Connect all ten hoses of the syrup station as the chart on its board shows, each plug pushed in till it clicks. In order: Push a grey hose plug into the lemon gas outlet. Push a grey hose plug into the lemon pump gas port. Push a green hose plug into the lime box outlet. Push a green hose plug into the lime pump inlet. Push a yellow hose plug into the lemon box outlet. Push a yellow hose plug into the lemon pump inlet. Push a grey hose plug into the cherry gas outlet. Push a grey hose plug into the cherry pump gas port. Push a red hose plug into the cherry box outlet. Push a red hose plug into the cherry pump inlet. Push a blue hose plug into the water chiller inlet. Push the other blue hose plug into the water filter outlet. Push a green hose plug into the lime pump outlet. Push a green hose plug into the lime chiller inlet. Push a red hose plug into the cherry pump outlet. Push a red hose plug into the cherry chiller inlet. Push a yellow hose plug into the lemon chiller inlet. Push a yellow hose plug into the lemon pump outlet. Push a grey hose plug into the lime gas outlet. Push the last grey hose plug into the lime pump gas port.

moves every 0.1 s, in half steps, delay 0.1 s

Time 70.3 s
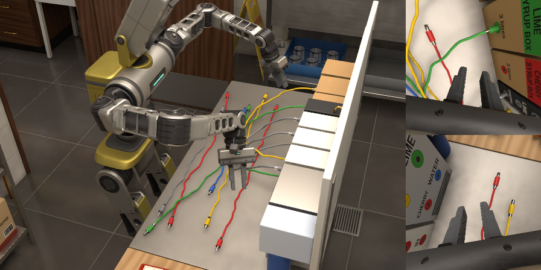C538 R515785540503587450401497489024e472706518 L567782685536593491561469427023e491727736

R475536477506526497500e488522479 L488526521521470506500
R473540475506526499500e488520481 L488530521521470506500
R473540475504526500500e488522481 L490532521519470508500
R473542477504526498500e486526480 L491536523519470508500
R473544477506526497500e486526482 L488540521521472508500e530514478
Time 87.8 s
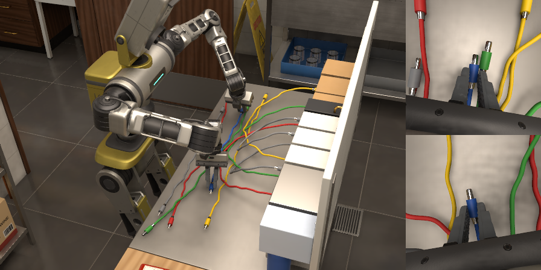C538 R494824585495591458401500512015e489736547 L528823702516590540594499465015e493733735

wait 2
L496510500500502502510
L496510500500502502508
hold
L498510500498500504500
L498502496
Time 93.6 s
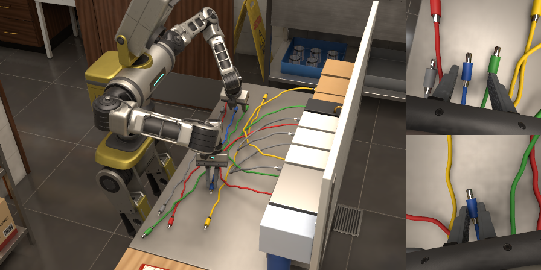C538 R494824585495591458401500512015e489736547 L523822703515590540594500465047e490732736

L498484500
L490486503
L483494508
L487500506
hold
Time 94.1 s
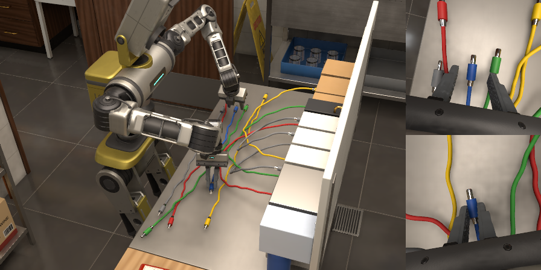C538 R494824585495591458401500512015e489736547 L520819704515590540594500465047e489729737

hold
L500500500500500500476
hold
hold
hold
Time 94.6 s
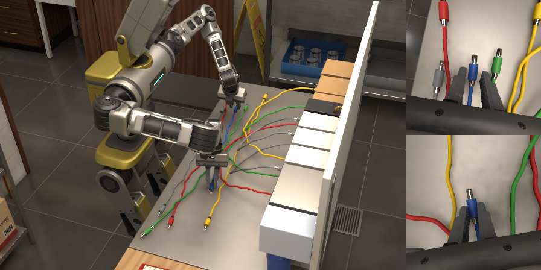C538 R494824585495591458401500512015e489736547 L520819704515590540594500465023e488729737

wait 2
L500506498500494500500
L500510496500488500500
L500514498500488500500
L500514500500490500500
L500514502
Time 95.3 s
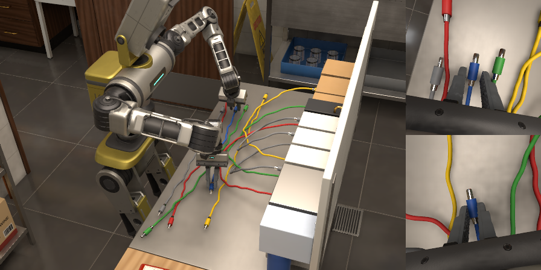C538 R494824585495591458401500512015e489736547 L520822704512590541596500472023e490731736

L500514504
L500510504
hold
hold
L500500500500500500477
hold
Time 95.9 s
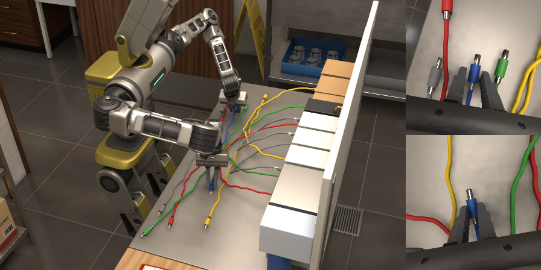C538 R494824585495591458401500512015e489736547 L520824704511590541596500474023e491733736

hold
hold
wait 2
R500488500500496500500 L517486492498504500500
R502474502500492500500 L536468484494508499500
R504460502500490500500 L548446478491516495500
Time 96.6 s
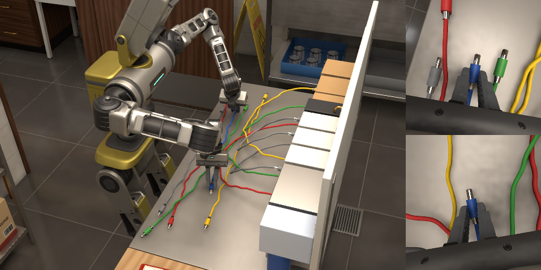C538 R494823585496591458401500511015e489736547 L522823704512591540596500473015e491732736

R504450504498488500500 L555428471489522493500
R504442504498484500500 L554416465487526493500
R506436501500482500500 L552414460485528494500
R506432497500482500500 L546418448485530494500
R503434494500482500500 L543424435485528492500
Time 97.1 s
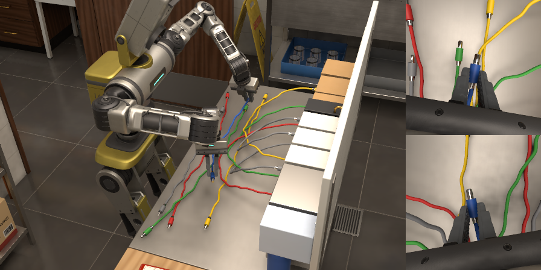C538 R495809586501591457400500497015e490726545 L536803696524593527588491454015e487726738

R500436486500482500500 L537434419487526491500
R499438478500480500500 L532444410487524493500
R496442468500480500500 L525452402487524495500
R496446462498480500500 L518458399489524493500e556520465
R495452456498480502500 L512458396489524493500
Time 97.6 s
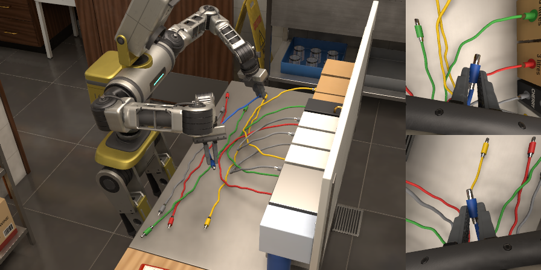C538 R495791581510591459402501479015e486713537 L546786673534594508573479436015e495729734

R494456452500480502500 L506456397487524493500
R500460448500482500500 L498458396485524494500
R508464445500482500500 L494460394485526494500
R514468444498482500500 L488466393487526493500
R517470442498482500500 L482472393487528493500e547510440
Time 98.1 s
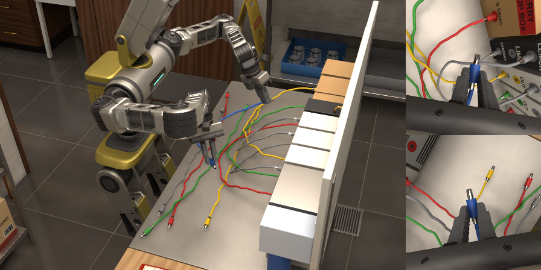C538 R495779567517591461408500461015e475704522 L547774645540591488555466424015e510734721

R519474441500482500500 L475480392485528494500e542508445
R519476441500482500500 L471486393483528492500
R519478441500480500500 L467492391483530492500
R517478440500480500500 L463500394485530494500
R513482438500480500500 L460506396485530494500
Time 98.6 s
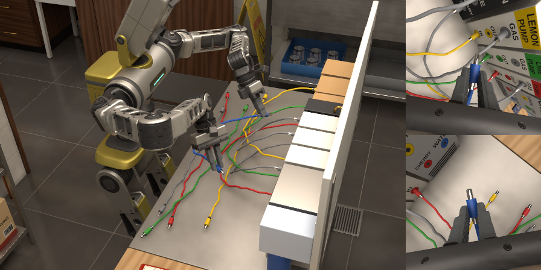C538 R501772551523591465417500445015e459701508 L540769615540585465530452418015e522738705

R511486438500478500500 L456510396485528492500e521524435
R507488439498476498500 L454514399485528492500
R501492439498476500500 L454516399485530492500
R499496442500478500500 L456518398485530494500
R501500441500478500500 L462518398483528494500e500526434
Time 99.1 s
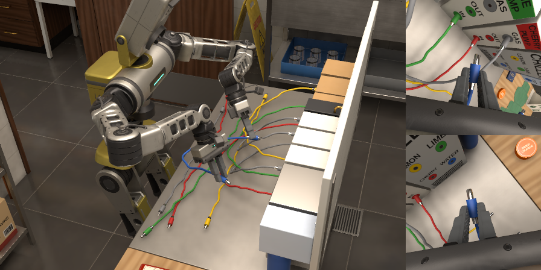C538 R503768534531590470430500428015e440704497 L529772586533576444503440420015e527746686

R507504441500476500500 L472520397485526494500e498522434
R513506440500478500500 L480524396487526493500e494524432
R521508439498480500500 L488534397489522495500e490526431
R525508441498480500500 L497542402489516495500e486524431
R528510442500480500500 L505550407494510497500
